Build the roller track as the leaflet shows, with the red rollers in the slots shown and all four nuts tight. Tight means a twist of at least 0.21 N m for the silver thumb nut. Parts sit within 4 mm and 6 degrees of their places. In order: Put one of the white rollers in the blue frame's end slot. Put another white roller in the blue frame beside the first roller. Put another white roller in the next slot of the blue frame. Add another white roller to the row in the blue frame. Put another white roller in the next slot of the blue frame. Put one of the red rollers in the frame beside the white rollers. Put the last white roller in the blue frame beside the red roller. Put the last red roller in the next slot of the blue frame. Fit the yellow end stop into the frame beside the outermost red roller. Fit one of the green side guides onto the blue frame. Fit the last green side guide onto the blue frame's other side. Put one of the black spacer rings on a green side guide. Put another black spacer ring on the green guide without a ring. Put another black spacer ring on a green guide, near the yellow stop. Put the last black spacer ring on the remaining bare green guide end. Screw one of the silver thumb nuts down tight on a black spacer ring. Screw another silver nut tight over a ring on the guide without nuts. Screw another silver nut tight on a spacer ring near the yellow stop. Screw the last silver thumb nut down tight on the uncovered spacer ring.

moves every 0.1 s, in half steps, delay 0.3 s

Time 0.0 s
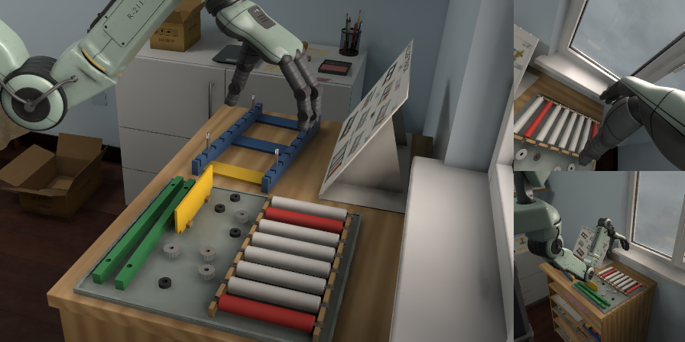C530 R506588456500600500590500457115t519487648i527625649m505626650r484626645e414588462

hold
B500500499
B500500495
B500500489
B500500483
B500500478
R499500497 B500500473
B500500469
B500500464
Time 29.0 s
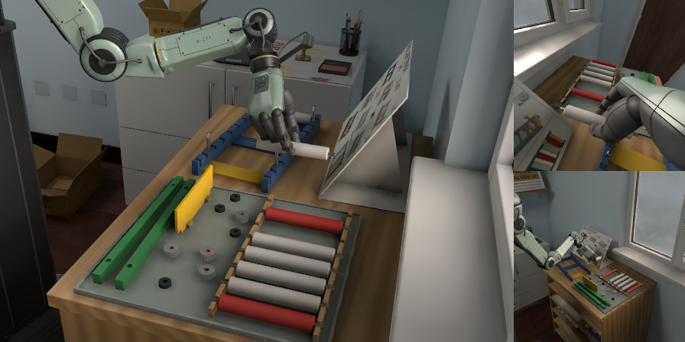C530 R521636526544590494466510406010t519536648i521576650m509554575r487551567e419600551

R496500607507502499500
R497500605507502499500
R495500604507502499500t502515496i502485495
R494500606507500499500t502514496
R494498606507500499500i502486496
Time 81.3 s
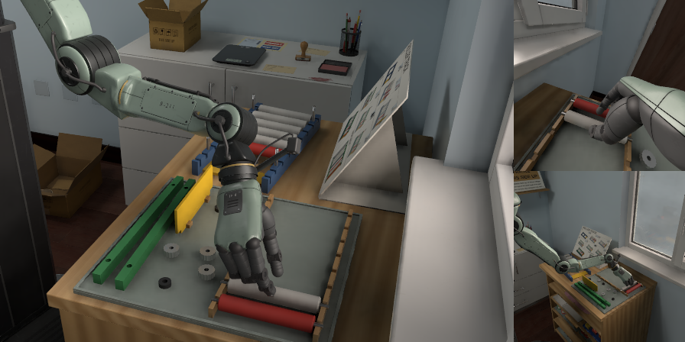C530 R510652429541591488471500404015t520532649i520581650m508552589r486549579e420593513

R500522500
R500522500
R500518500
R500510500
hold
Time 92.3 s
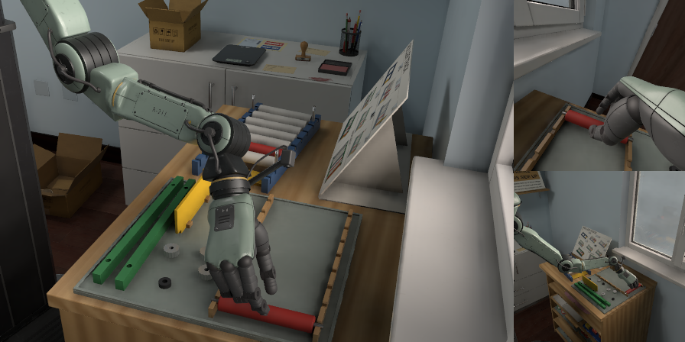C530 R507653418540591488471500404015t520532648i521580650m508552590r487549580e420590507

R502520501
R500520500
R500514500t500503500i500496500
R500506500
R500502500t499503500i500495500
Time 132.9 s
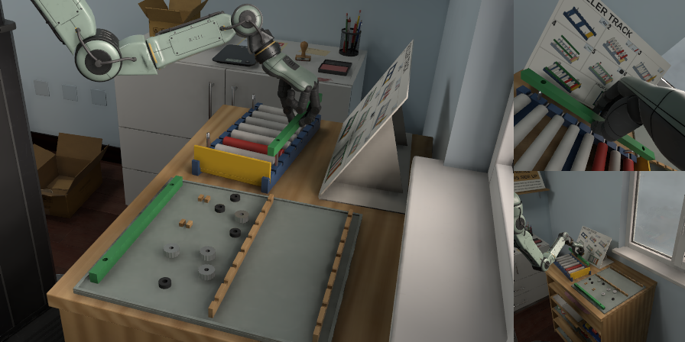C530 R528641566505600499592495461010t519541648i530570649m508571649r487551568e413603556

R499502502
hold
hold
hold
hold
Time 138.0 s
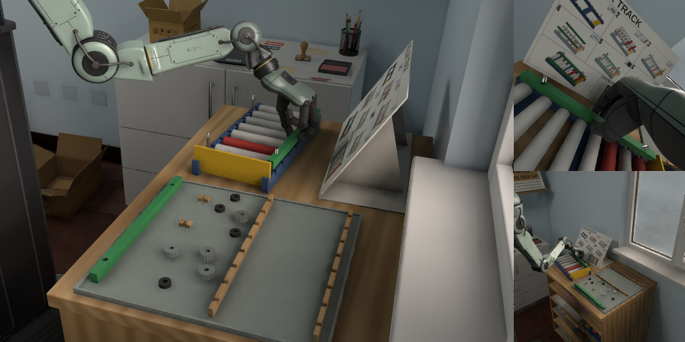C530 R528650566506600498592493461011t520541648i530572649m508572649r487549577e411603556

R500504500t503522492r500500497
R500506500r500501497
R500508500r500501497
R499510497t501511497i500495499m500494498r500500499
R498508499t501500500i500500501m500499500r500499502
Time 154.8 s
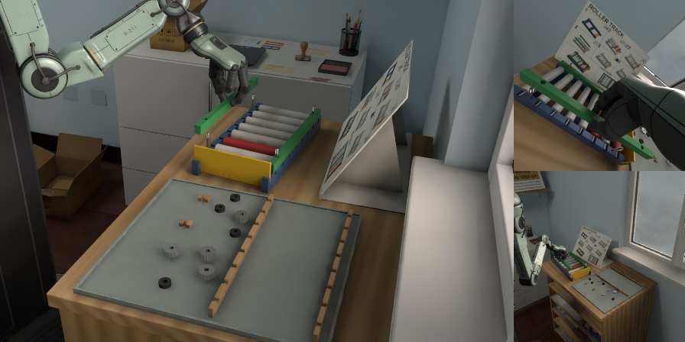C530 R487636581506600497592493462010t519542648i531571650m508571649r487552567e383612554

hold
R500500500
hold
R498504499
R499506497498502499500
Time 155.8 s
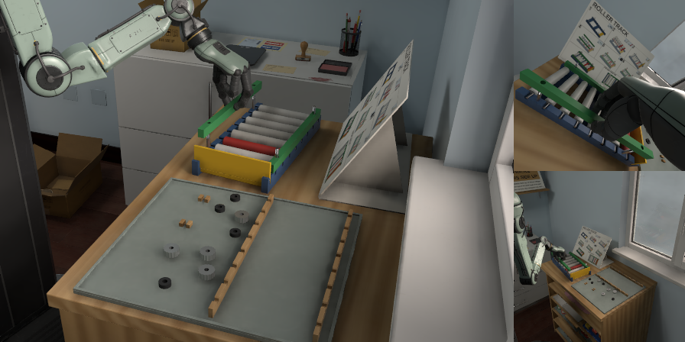C530 R488640583507600496591492460010t519542648i531571650m508571649r487552567e383612554

R498506499t503522492m499489495
R500510500
R500508500
R500504500
hold
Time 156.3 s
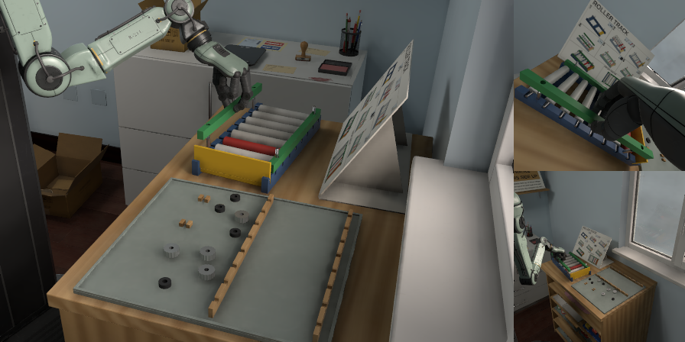C530 R488642583507600496591492460010t519542648i531571650m508571649r487552567e382612554

hold
hold
R500506500501500503500
R497514501502500505500
R498518499503500504500
R500520500
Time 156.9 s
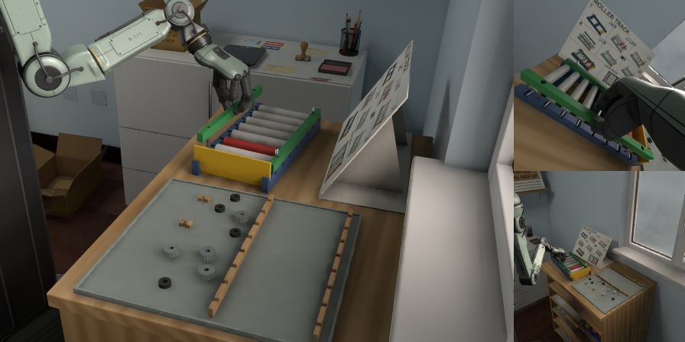C530 R488642583507600496591492460010t519542648i531571650m507571649r487552567e382612554

R497528501
R499526502
R498524499
R496528498
R498530499t503524492m500491497
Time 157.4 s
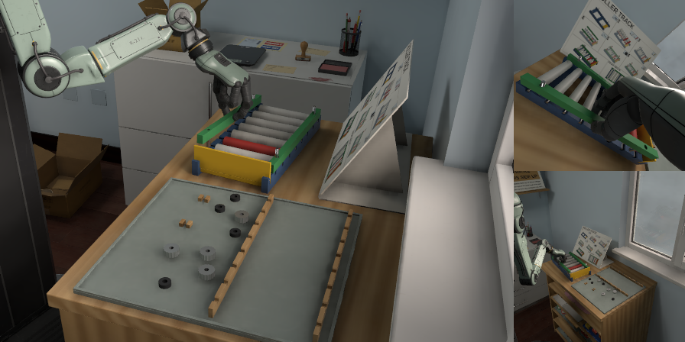C530 R488647583505600497591494460010t519541648i531570650m507571648r487552567e382612553

R498530499t502518494i498491497m500493498
Rt501506498i499497499m500497499
R499524497t500499500i500501500m499500500
hold
Rt500499500i500501500m500501500
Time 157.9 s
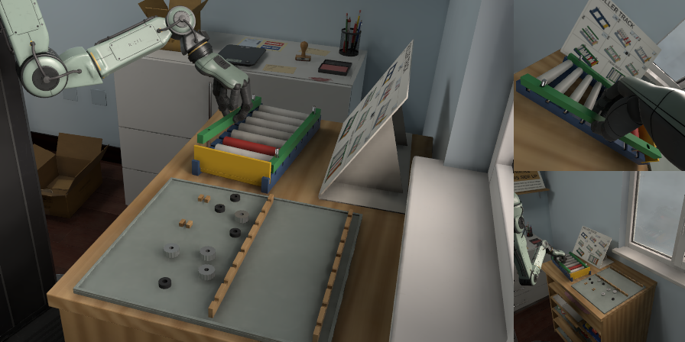C530 R488649583506600498591494460011t519541648i531571650m508572649r487552567e381613553

Ri500501500
Rt500498500i500503500m500503500
Rt500495500i500506500m500506500r500498503
Rm501507500r500497507
Rm501504501r500497508
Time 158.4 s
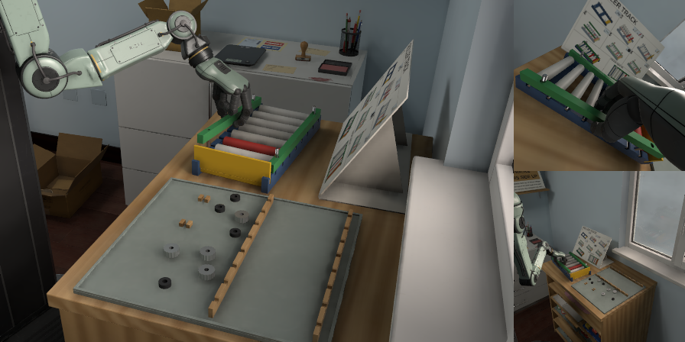C530 R488651583505600498591495460015t519539648i531573650m507573649r487552567e381613553

Rt501498500i500502500r500499507
R499498502t501497501i500503500m500501501r500500505
hold
Rt500498500m500501500r500500502
R499500497
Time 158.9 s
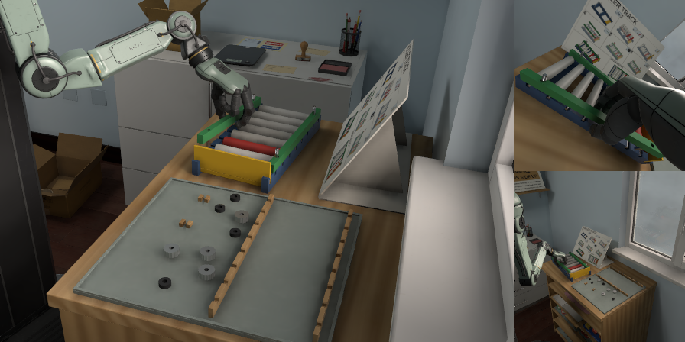C530 R487651583505600498591495460027t519534648i531579650m508580650r487549577e381613553

R492494483498498499500
R485488466496498498500
R478482448496500500500
R474480439495500502500
R474484439495500502500
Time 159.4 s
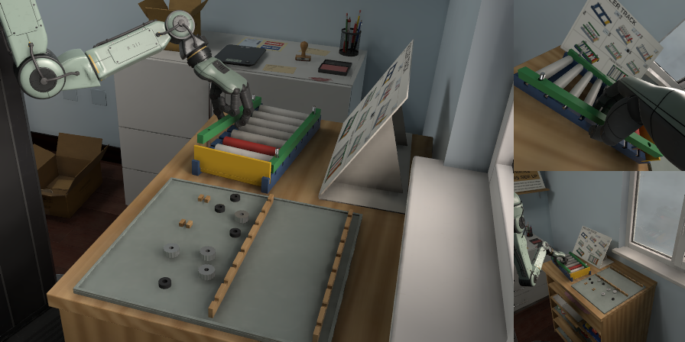C530 R485649578506600496592493461031t520531648i531582650m508581650r487549579e378613551

R477488445495500502500
R482492458
R489496473497500501500
R495498487
hold
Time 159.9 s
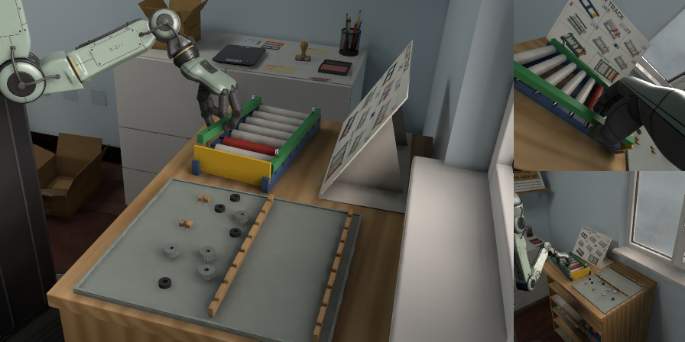C530 R479645563504600493592493461031t520531648i531582650m508581650r487549579e370614547

hold
Rt500502500i500498500m500498500
R500500500t500505500i500494500m500494500
Rt500508500i500491500m500491500
Rt500510500i500489500
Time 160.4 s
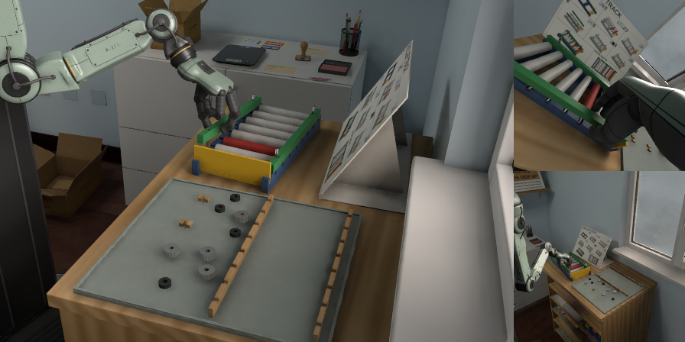C530 R479645562504600492592493461029t520532648i531580650m508580650r487549579e369614546

Rt500503500i500494500m500495500
Rt500503500i499499500m500499500
Rt500505498i499496498m500497498
Rt501515495i498492497m499493496r500500497
Rt502522492i498487496m499489495
Rt503523491i498487495m499489495r500500496
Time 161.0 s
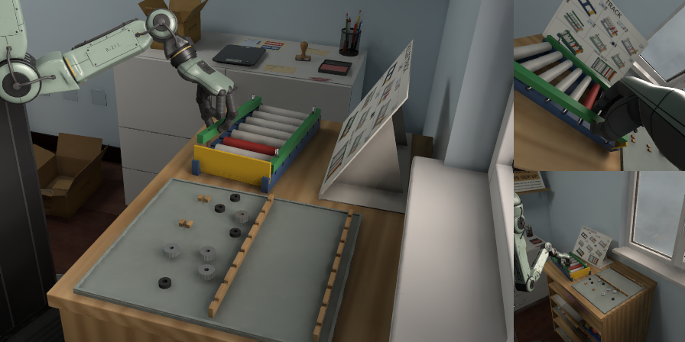C530 R479645562504600492592493461012t520540648i531572650m508572650r487549579e369614546

Rm500488495r500500497
R500498500r500500497
R500496500r500500497
R502498501t502522492r500501497
R502502501
R500508500t502523492r500501497
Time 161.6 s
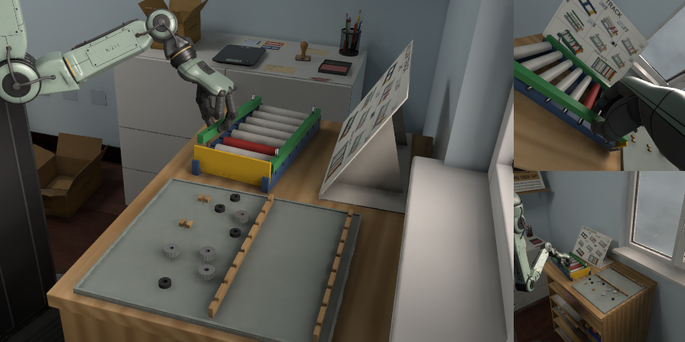C530 R479645562504600492592493461010t520542648i531571650m509571649r487549574e369614546

R498512499503500499500
R498518499504500500500r500501497
R498524499505500503500
R496530498505500503500
R496534498
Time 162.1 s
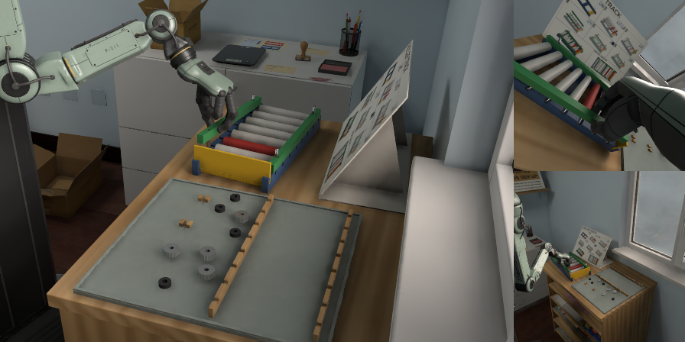C530 R479646562505600494592493461010t519541648i531570649m509570649r487550569e368614546

R496536498503500504500
R496540498503500504500
R496536498502500501500
R496532498
R496530498499500502500
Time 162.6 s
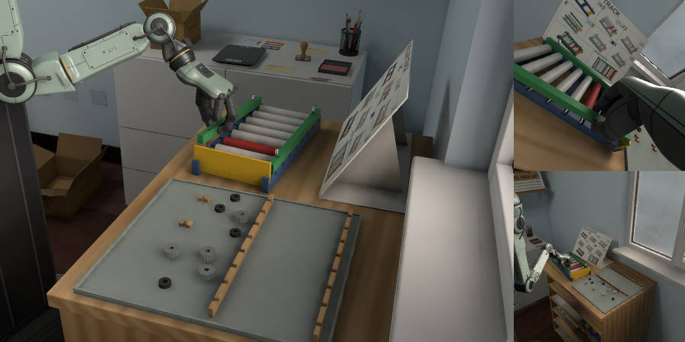C530 R479648562506600498592494461010t519541648i531570649m509570649r487551568e367614546

R497530496
hold
hold
R498520499
R498512499499500502500
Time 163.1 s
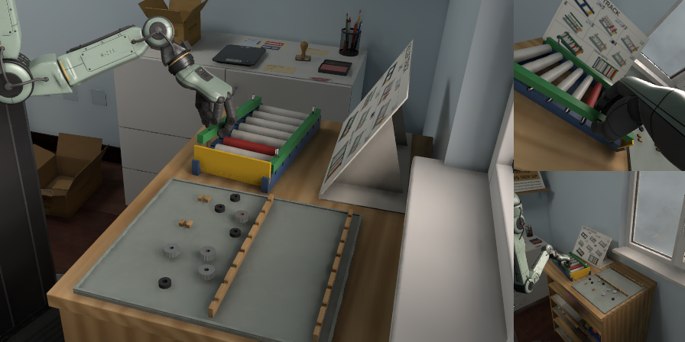C530 R479648562507600498592493461010t519541648i531570649m509570648r487551568e366614545

R500506500
R500502500
R500500500
hold
R503502499
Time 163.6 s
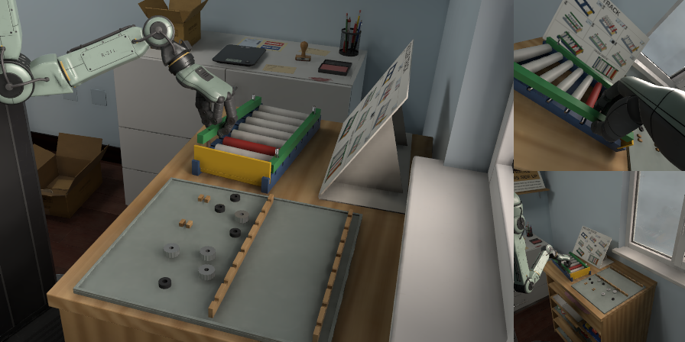C530 R479648562507600498592493461010t519541648i531570649m509570649r487551568e366614545

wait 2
R503504499
R501506498
R500508500
R500510500
hold
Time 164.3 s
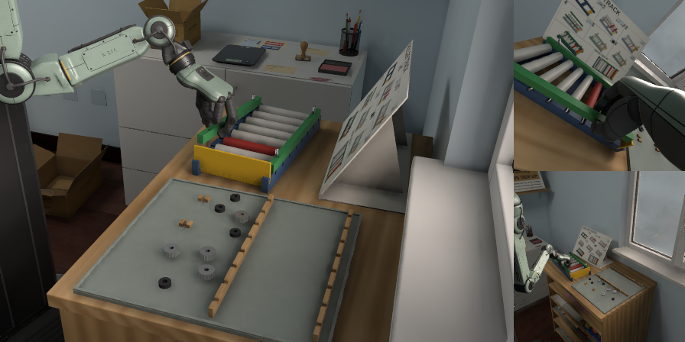C530 R479648562507600498592493461010t519541648i531570649m509570649r487551568e367614545

R500512500
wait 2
R500506500
R499500502t502518494i498492498m499492497r500501500
R499500502t501506498i499497499m500497499r500501500
Rt500499500i500500499m500500499r500499500
Rm500501500r500499500
Rt500499500i500501500
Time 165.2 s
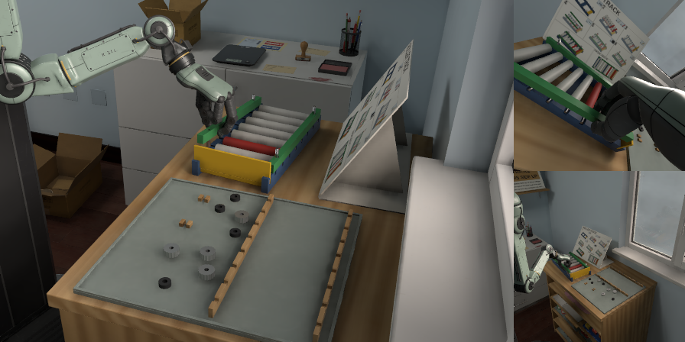C530 R479648562506600498592493461011t519541648i531570650m509570649r487551568e367614545

Rm500501500
Rt500497500i500503500m500502500
Rt501493500i500507500m500508500r500499503
Rt501493500i500509500m500509500r500499506
Rr500499506
Rm499503500r500499507
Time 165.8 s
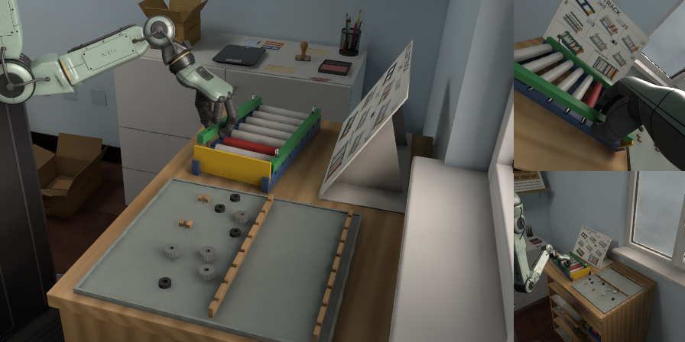C530 R479648563506600498592493461020t519536648i531575649m509575649r487550568e366614545

Rr500499506
R502500501
R507498514497500501500r500500502
R512498535r500500501
R524500558497500501500
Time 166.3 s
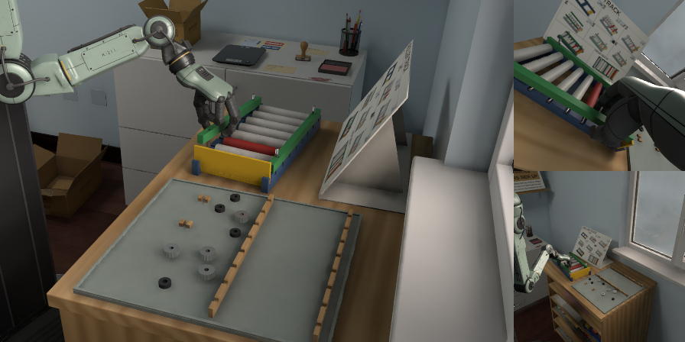C530 R479648563506600498592493461032t519531648i531582649m508582649r487548579e367614545

R533502575497500501500
R538504589497500501500
R540506594497500501500
R538504593499498502500
R534504587499498502500
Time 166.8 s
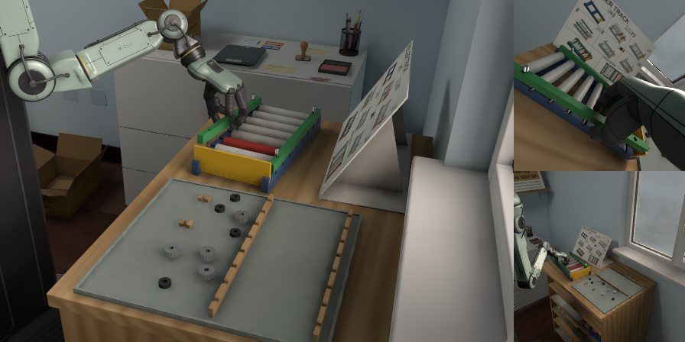C530 R486648579506600494592493461032t519531648i531582649m508582649r487548580e379613552

R530504572497500501500
R525502556
R517502539
R509502524
R504500511500500500500
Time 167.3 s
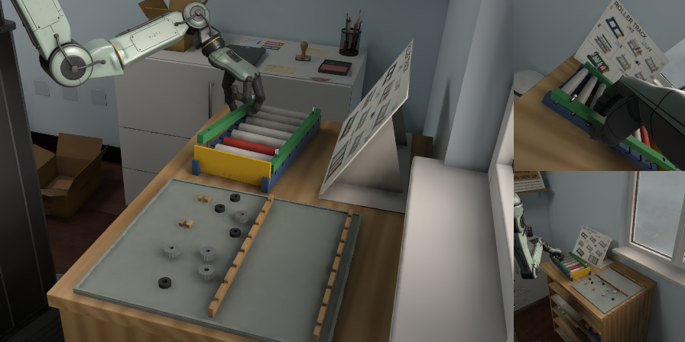C530 R496650602504600492592493461032t519531648i531582649m508582649r487548580e394609564

R501498503
hold
Rm500499501
Rt500504501i500497501m500496501
Rt500507500i500493500m500492500
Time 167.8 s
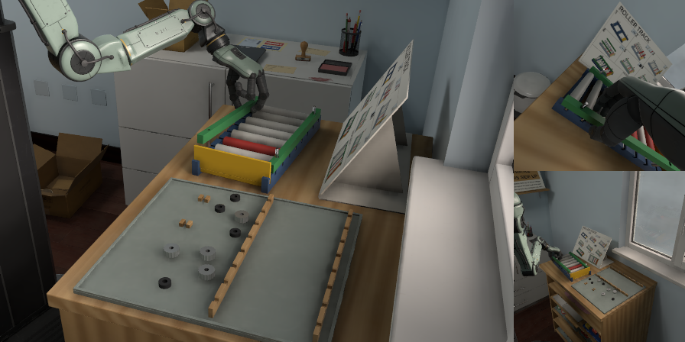C530 R497650605504600491592493461032t519531648i531582649m508582650r487548580e396607567

R501500498t500510500i500490500m500490499
Rt500509500i500494500m500494500
Rt500503500i500495500m500495500
Rt500499500i499500500m500499500
Rt501508497i499496499m500496498r500500498
Rt502518494i498492497m500492496r500500496
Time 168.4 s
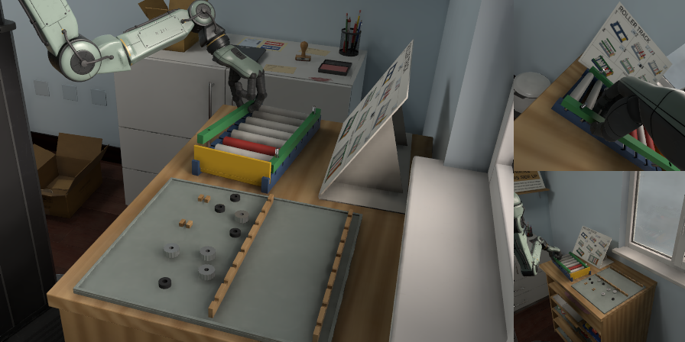C530 R497650604504600492592493461014t519540649i531572650m508572650r487548580e396608567

Rt503524491i498489496m499489495
Rm499489495r500500496
R500498500i499489496m499488495r500500497
R501496498503500499500r500500497
R501492498t502522492r500501497
R501490498t502523492r500501497
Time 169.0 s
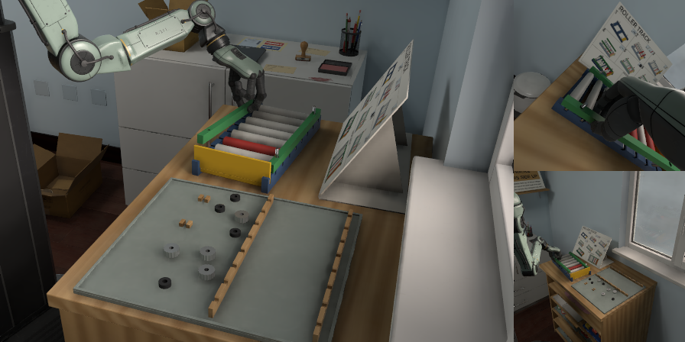C530 R497650604504600491592493461010t520542648i530571649m508571649r487549574e396608567

R500490500503500499500
R500488500r500501497
hold
R500488500
Rt502522492i498490497m499489495r499502499
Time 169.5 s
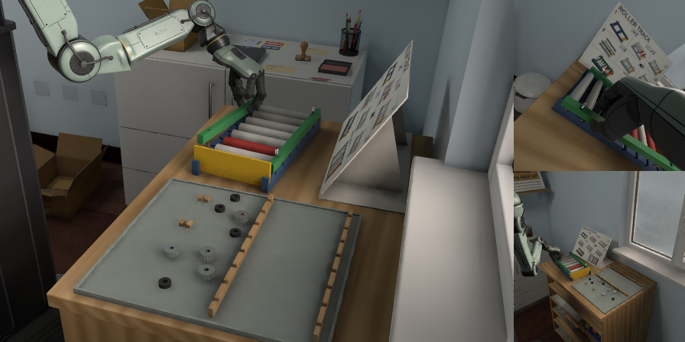C530 R497650604504600493592494461010t520541648i531571649m508571650r487550570e396608566

hold
hold
R501488498498498499500t502521493i499491497m500490495
R503488499496498500500t502520493
R504490500495498502500t501520493i499492497m500491495
R504490500t501519493i499493497m499492496
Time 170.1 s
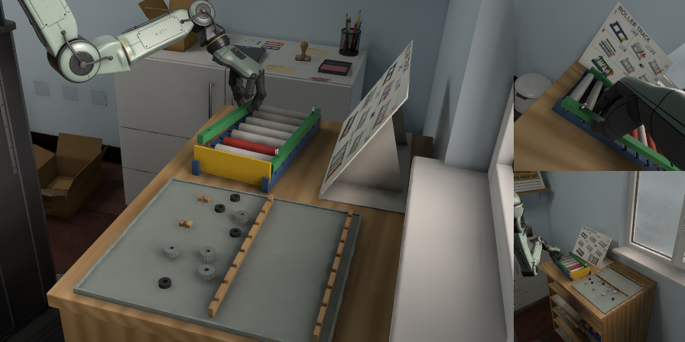C530 R497649604504600492592493462011t520540649i531570650m508570650r486552568e396608566

Ri499494498m499493497
R503490499500500500500t501520493
Rt501522492
hold
hold
R500496500
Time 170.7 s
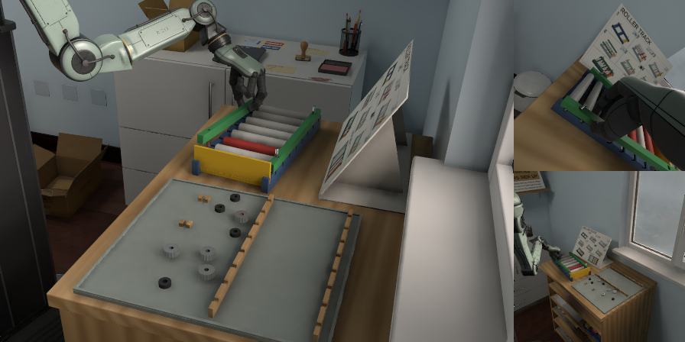C530 R497649604503599490593493463011t520539649i531570650m508569649r486552568e397607567

R497500501500502500500t501516495i499496498m500495497
Rt500505498i500499499m500498499
Rt500499500i500499500m500499500
R497500501t500499500i500500501m499500500
Rt500499500i500501500m500501500
hold
Rt500497500i500503499m500503499
Rt500494500i500507500m500508500r500498503
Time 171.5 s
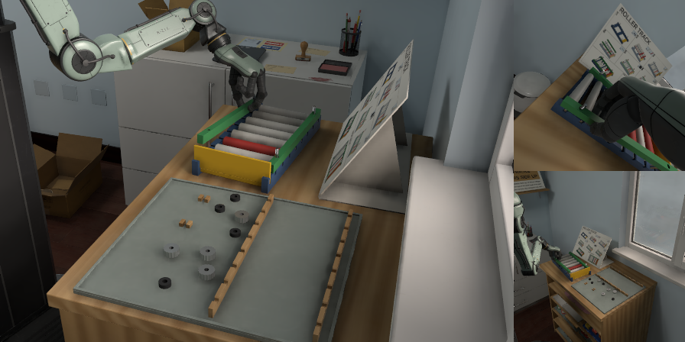C530 R497649604504599490592493462015t519538649i531571650m507571650r486552568e397607567

Rt500494500i500510500m500511500r501497507
Ri500507500m500507500r501497508
Ri500503500m500502500r500499507
Rr500499505
R502500501
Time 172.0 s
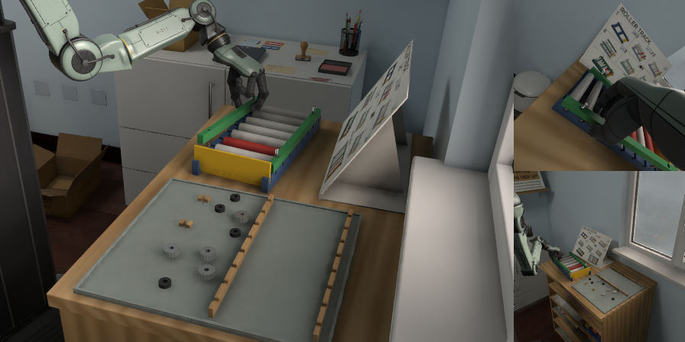C530 R497649605503599490592493462031t519532649i531581649m508582650r487549574e397607567

R506500512r500500502
R511502523501502498500
R514504535
R516506541
R514504535
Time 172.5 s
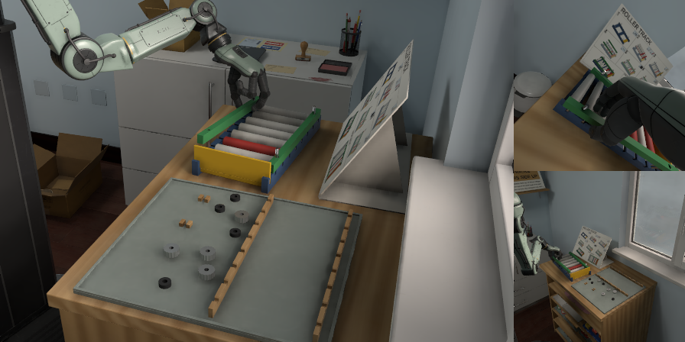C530 R498650607504599491592493461031t519531649i531581650m508581650r486548579e398606569

R510506525
R505508513
R500508504
hold
hold
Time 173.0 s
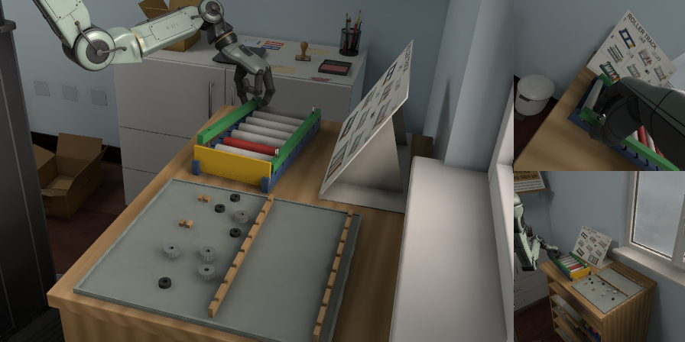C530 R501652615504599490592493461031t519531649i531581650m508581650r486549580e403603574

Rt500502500m500499500
Rt500505500i500496500m500495500
Rt500508500i500493500m500492500
Rt500510500i500489500m501490500
R499502502t500504500i500490500m500495500
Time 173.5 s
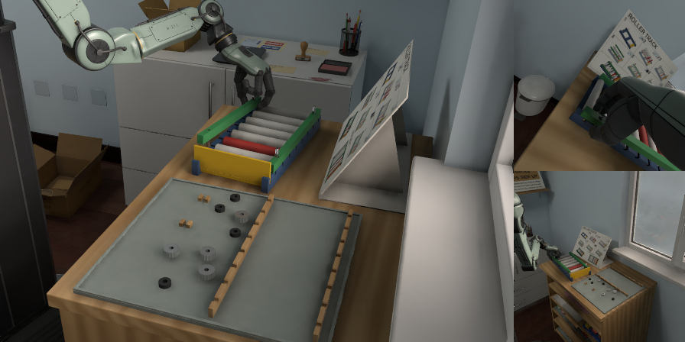C530 R501652615504599491592492461028t519533649i531581650m508580650r486549580e403603574

Rt500504500i500495500m500495500
Rt500501500i500499500m500499500
Rt501512496i499496498m500494497r500500499
Rt503522492i498491496m499490495r500500496
Rt503524491i498489496m499488494
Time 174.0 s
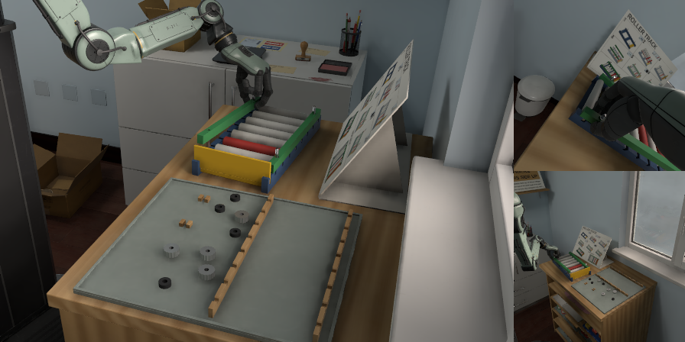C530 R501652615504599491592492461013t519539649i531572650m508572650r486549580e403603574

Ri498489496r500500496
R500498500t503525491i498488496m499487494r500500497
R500496500r500500497
R502494501r500501497
R500490500502500501500t502518494i499491497m500490496r500501497
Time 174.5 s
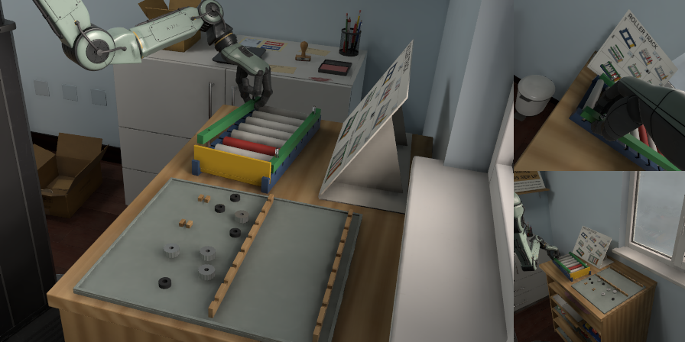C530 R501652615504599491592493461010t519542648i530571649m508571650r486549574e403603574

R501488498r500501497
R501486498503500499500t503520493i499490497m500489495r500501497
R500484500t502522492i499489496m499488494r500501497
R500482500t502521493i499490497m499489495r500501498
R500482500501500498500t502520493r500501499
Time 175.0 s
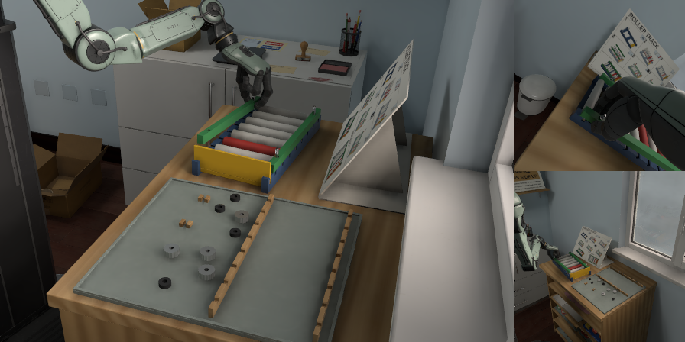C530 R501651615503600492592494461011t519541648i530571650m508571650r486550569e403604574

Rt502519493i498491497m499490495
Rt502518494i498492497
Rt501517494m500491496
R500490500i499493497m500492496
R500496500t501516494
R498500499t501513496i499495498m499494497
